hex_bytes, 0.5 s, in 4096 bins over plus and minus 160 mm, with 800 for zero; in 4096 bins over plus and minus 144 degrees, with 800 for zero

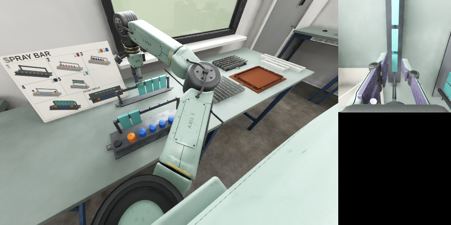R -160 337 534, 0 100 -1, 49 0 -87, 28. Base. Camera 452, 0 74 67, 100 0 0

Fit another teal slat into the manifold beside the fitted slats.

80580284A800800800FFF800800800
